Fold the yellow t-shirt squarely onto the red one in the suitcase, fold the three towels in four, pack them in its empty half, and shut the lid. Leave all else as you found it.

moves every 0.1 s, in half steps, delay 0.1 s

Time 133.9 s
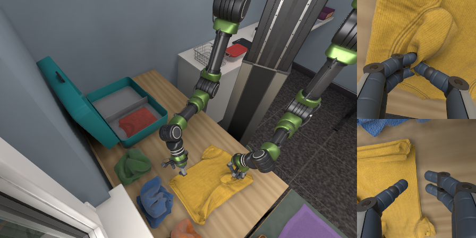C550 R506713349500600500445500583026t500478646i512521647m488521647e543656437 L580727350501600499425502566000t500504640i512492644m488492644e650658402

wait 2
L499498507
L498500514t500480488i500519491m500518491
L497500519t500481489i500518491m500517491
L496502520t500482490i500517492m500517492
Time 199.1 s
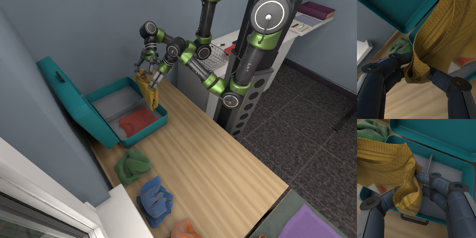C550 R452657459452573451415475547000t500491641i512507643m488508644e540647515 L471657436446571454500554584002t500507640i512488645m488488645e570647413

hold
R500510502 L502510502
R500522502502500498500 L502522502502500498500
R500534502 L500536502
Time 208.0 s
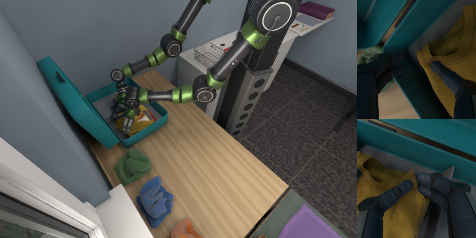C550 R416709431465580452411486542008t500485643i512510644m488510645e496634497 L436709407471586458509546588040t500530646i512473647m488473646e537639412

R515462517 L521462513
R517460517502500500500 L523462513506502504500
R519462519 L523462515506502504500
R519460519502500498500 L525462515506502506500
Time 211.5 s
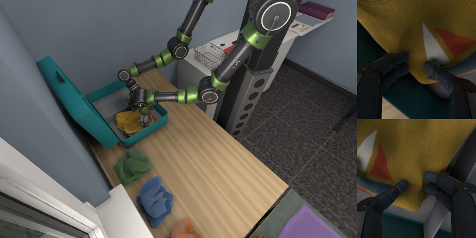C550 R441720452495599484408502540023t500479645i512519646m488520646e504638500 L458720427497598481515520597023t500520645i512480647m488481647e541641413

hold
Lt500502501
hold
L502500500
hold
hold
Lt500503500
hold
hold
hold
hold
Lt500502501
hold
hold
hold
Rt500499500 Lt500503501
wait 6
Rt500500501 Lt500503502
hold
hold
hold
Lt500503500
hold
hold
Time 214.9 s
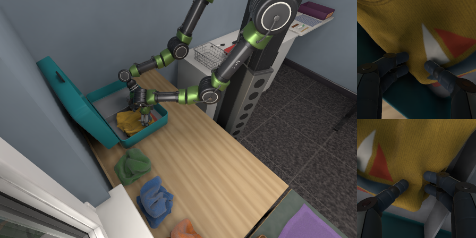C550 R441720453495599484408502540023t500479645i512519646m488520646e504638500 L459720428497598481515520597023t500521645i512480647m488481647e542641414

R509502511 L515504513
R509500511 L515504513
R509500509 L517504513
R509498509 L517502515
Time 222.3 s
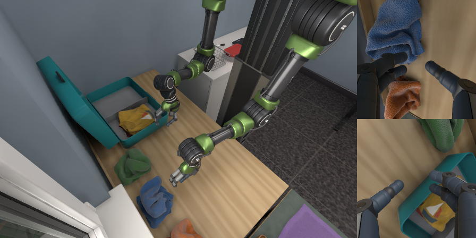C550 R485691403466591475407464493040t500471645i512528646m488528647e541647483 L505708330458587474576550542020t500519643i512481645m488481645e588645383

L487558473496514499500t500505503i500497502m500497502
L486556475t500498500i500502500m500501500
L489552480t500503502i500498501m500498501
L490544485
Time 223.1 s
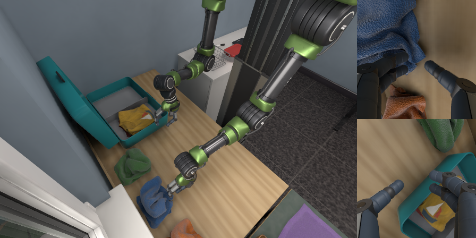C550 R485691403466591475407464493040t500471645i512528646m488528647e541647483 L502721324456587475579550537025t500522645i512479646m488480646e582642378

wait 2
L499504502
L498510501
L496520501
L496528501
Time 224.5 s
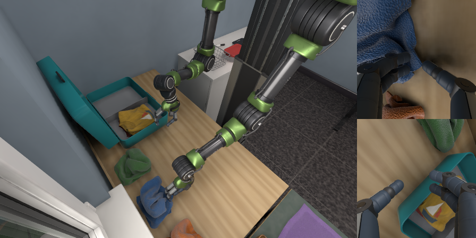C550 R485691403466591475407464493040t500471645i512528646m488528647e541647483 L499728324456587475578550537009t500512642i512486645m488486645e577640375

L496502499t500484492i500515494m500515494
L496502499t500472483i500523488m500524488
L495502496t500478487i500519491m500519491
L495502496t500484491i500515493m500515493
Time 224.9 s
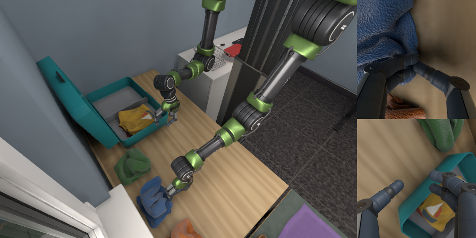C550 R485691403466591475407464493040t500471645i512528646m488528647e541647483 L498729323457587475579550537000t500499637i512497641m488497641e576640375

hold
L498502499t500486492i500514493m500514493
Lt500510508i500495505m500495505
Lm500496505
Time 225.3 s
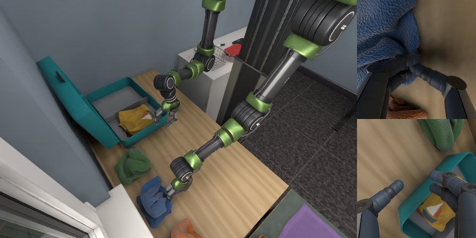C550 R485691403466591475407464493040t500471645i512528646m488528647e541647483 L498729323456587475578550537000t500499637i512498642m488498642e575639374

Lt500508507i500497504m500497504
Lt500503504i500502501m500502501
Lt500499502m500504500
Lt500498501i500504500m500505500
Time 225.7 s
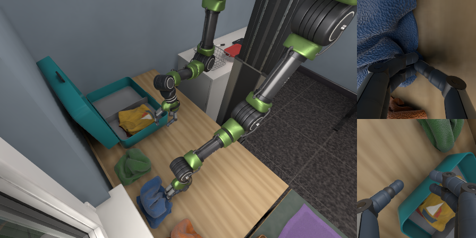C550 R485691403466591475407464493040t500471645i512528646m488528647e541647483 L497729323456587475578550537000t500504645i512495647m488495647e575639374

Lt500497501i500505500m500505500
Lt500492496i500508497m500508496
Lt500480488i500518491m500519490
Lt500469478i500527483m500528483
Lt500470478i500527483m500527483
Lt500473480m500525484
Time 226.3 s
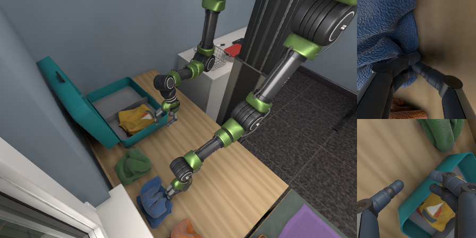C550 R485691403466591475407464493040t500471645i512528646m488528647e541647483 L497729323456587475578550537000t500498642i512500645m488501645e575639374

Lt500478483i500520487m500521487
L501494502t500484487i500515491m500515490
L501486502t500484488i500514492m500515491
L501480502t500491493i500508495m500508495
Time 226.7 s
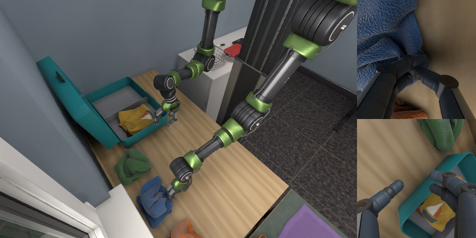C550 R485691403466591475407464493040t500471645i512528646m488528647e541647483 L497729323457587475579550537000t500491638i512508641m488508641e575639374

L503476503501500498500t500503502i500497501m500497501
L503476503501500496500t500522507i500481505m500480505
L505476504502500494500t500514507i500488505m500487505
L505480504504500493500t500522506i500481504m500481504
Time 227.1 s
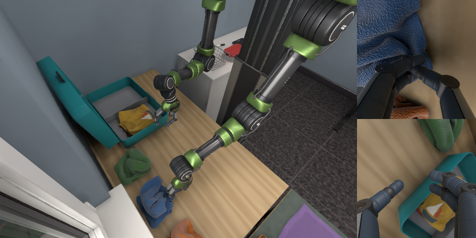C550 R485691403466591475407464493040t500471645i512528646m488528647e541647483 L498726323458587475579549537000t500494639i512504642m488504642e576640375

L506482502504500493500t500516507i500487505m500487505
L506484502505500491500t500524506i500478505m500478505
L506484502505500491500t500517507i500485506m500485506
L507486504504500493500t500526507i500477507m500476507
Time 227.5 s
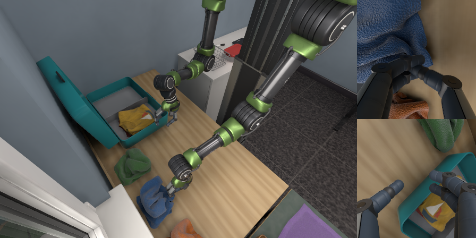C550 R485691403466591475407464493040t500471645i512528646m488528647e541647483 L499723323461589477581545538000t500495638i512503640m488504640e575639374

L507488504504500495500t500529507i500474507m500474507
Lt500530507
L504494501m500473509
L502496501501500498500i500477507m500477507
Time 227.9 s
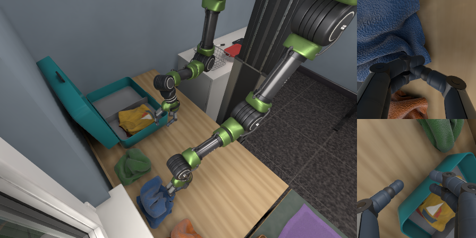C550 R485691403466591475407464493040t500471645i512528646m488528647e541647483 L499721324464591479582541539005t500512642i512490644m488490644e575639374

Li500492502m500492502
Lt500502501m500497500
Lt500500501
L500500500
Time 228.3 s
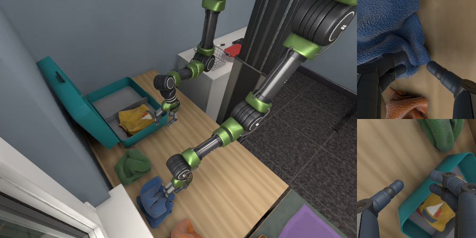C550 R485691403466591475407464493040t500471645i512528646m488528647e541647483 L500721324465591479583541539031t500525645i512477648m488477648e574639374

L500502500501502498500i500500499m500501499
L498508499m500500499
L497514497504502495500
L493518496504502493500
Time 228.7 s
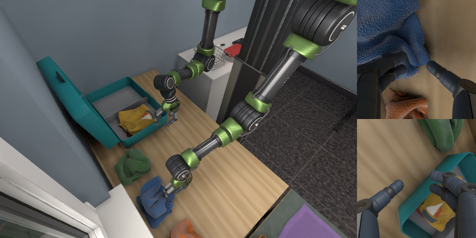C550 R485691403466591475407464493040t500471645i512528646m488528647e541647483 L499722323466592480583540538030t500524645i512477647m488477647e573638373

L493520494505504491500
L493520494504504493500
L495520495504504493500
L495518495504502493500
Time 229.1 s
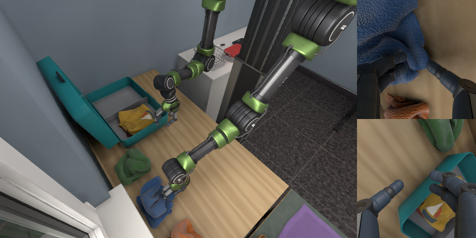C550 R485691403466591475407464493040t500471645i512528646m488528647e541647483 L498726322469594483586535538030t500524645i512477647m488477647e567634369

L497514497504502493500
L499510498
L500504500
hold
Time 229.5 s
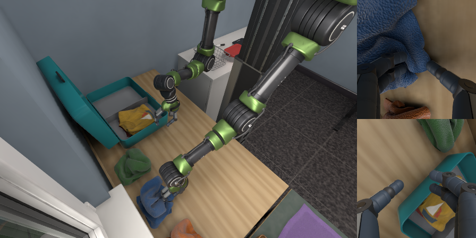C550 R485691403466591475407464493040t500471645i512528646m488528647e541647483 L497728322472595485587532537030t500524645i512477647m488477647e562630366

Lt500501501
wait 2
L500502500t500498500i500502500m500502500
L498504499t500490497i500509498m500509498
Lt500479491i500517494m500517494
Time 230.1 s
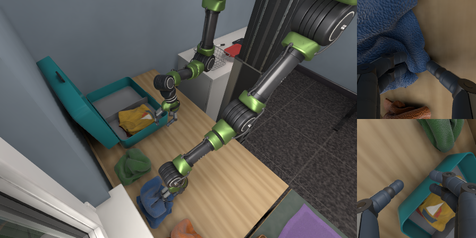C550 R485691403466591475407464493040t500471645i512528646m488528647e541647483 L497728322472595485587531537028t500523645i512478647m488477647e561630365

L498504499t500470485i500525490m500525490
Lt500475487i500523491m500522491
L500500500t500484492m500515494
L500500500t500493498i500510497m500510497
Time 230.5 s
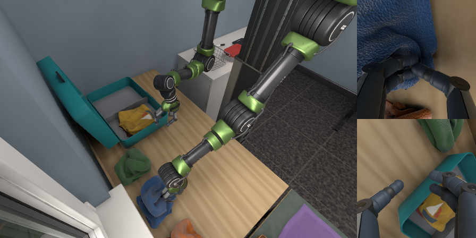C550 R485691403466591475407464493040t500471645i512528646m488528647e541647483 L496729321472595485587531537000t500499635i512496641m488496640e561629365

Lt500497501i500506499m500506499
L500502500t500515509i500491505m500491505
Lt500507506i500497503m500497503
L498502499t500510507i500494504m500494504
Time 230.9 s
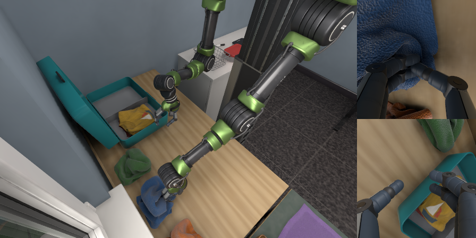C550 R485691403466591475407464493040t500471645i512528646m488528647e541647483 L496729321472595485587531537000t500504640i512494643m488494644e560628364

Lt500502502i500500501m500501501
Lt500494497i500507497m500508497
Lt500490495i500511495m500512495
Lt500494498i500508497m500507497
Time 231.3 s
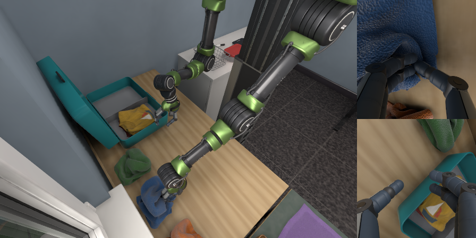C550 R485691403466591475407464493040t500471645i512528646m488528647e541647483 L496729321472595485587531537000t500504641i512494644m488495644e559628364

Lt500494498i500507498m500506498
L501500502t500486492i500514493m500514493
Lt500479486i500520489m500520489
Lt500479486i500520489
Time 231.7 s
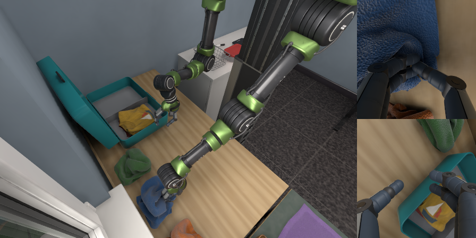C550 R485691403466591475407464493040t500471645i512528646m488528647e541647483 L496729321472595485587532537000t500500640i512497643m488498644e559627363

hold
Li500518490m500517490
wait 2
L505496504
L507488504m500517490
L509482507
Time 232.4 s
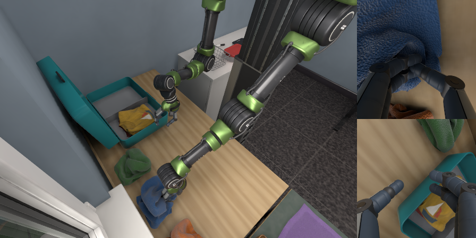C550 R485691403466591475407464493040t500471645i512528646m488528647e541647483 L496729321472595485587531538000t500499639i512499643m488499643e560628364

L509476507
L510474507498500501500
L512472508496500505500
L514472508494500507500
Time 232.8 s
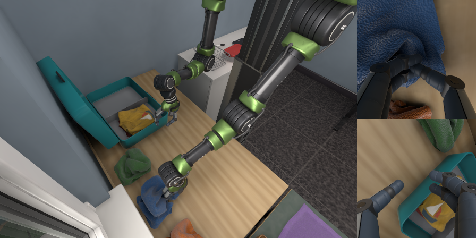C550 R485691403466591475407464493040t500471645i512528646m488528647e541647483 L497726322472595485587532537000t500499639i512500643m488499643e564632367

L514474508493500509500
L514476508
L512480508496500507500t500484490i500516492m500515492
L509484507t500490494i500511495m500511495
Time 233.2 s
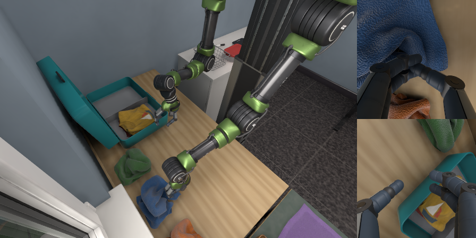C550 R485691403466591475407464493040t500471645i512528646m488528647e541647483 L499722323468593482586536536000t500499639i512500643m488499643e571637372

Lt500495497i500506497m500506497
Lt500500499i500502499m500502499
Lt500505502i500497501m500497501
Lt500508504i500495503m500494503
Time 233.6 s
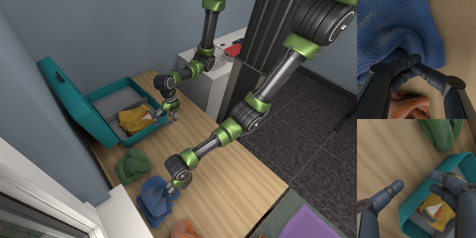C550 R485691403466591475407464493040t500471645i512528646m488528647e541647483 L500721323467592481585538536000t500501640i512498644m488498644e573638373

Li500495502
L503492503498500501500t500509504i500497503m500497503
L509478507495498503500t500504503
L513464512492498506500i500500501
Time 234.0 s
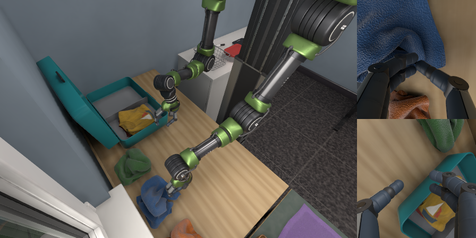C550 R485691403466591475407464493040t500471645i512528646m488528647e541647483 L500720324467592480585539536000t500509644i512494647m488493647e574639374

L516450517489496509500i500501500m500501500
L521442520486496513500t500498500m500501499
L523434523486496515500t500499500m500501499
L521444520486496513500t500490495i500511495m500511495
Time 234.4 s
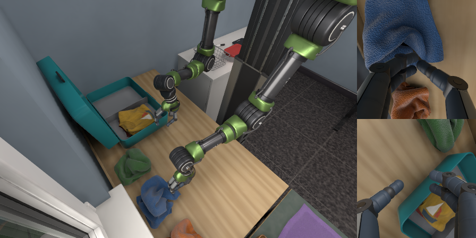C550 R485691403466591475407464493040t500471645i512528646m488528647e541647483 L503711326462589474582546535000t500508645i512494647m488495647e583643380

L513462514t500479487i500520489m500520490
Lt500472480i500526484m500525485
L501494502499500502500t500478486i500519489m500519489
Lt500487492i500512493m500512493
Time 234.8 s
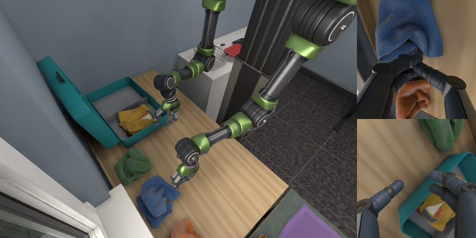C550 R485691403466591475407464493040t500471645i512528646m488528647e541647483 L504707328459586470580550534000t500500640i512502644m488502644e587644383

Lt500494497i500506497m500506497
Lt500500499i500501500m500501500
L503498503502494501500t500506503i500496502m500497502
L505498504506488500500t500507503i500495502m500495502
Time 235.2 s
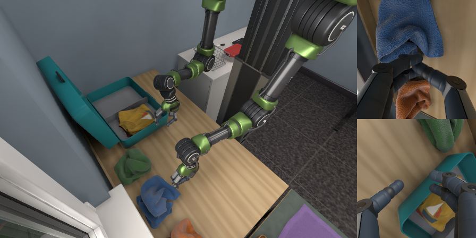C550 R485691403466591475407464493040t500471645i512528646m488528647e541647483 L504707328459586470579550534000t500503641i512500645m488500645e587644383

L507498504512476501500t500507503i500494502m500494502
L509498505518466503500t500508503i500492502m500491502
L511498505520460502500t500510503i500489502m500489502
L512496508522456502500i500491501m500491501
